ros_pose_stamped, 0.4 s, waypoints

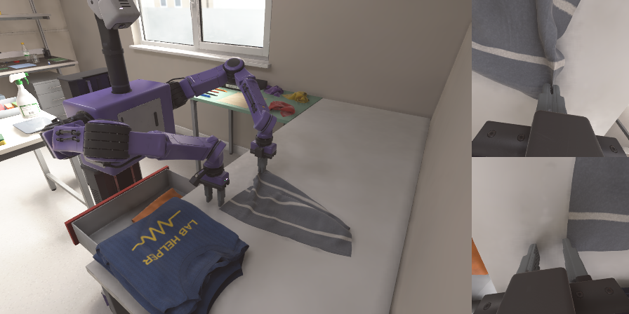R 424 2 801, 0 0 -100, 100 0 0, 40. L 500 248 818, 0 0 -100, -100 5 0, 3. Base. Camera 843 -617 1416, -41 76 -50, 88 48 0
right_pose: {position: {x: 0.4243, y: 0.0016, z: 0.8007}, orientation: {x: 0.708, y: 0.707, z: 0.001, w: 0.000}}
right_gripper: {position: 0.0398}
left_pose: {position: {x: 0.5001, y: 0.2483, z: 0.8183}, orientation: {x: 0.689, y: -0.725, z: 0.000, w: 0.002}}
left_gripper: {position: 0.0025}
base: {forward: 0.0000, left: 0.0000, turn_left: 0.000}

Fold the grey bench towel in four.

right_pose: {position: {x: 0.4565, y: 0.0014, z: 0.8162}, orientation: {x: 0.707, y: 0.707, z: 0.000, w: -0.001}}
left_pose: {position: {x: 0.5001, y: 0.2485, z: 0.8185}, orientation: {x: 0.689, y: -0.725, z: -0.001, w: 0.002}}
left_gripper: {position: 0.0010}
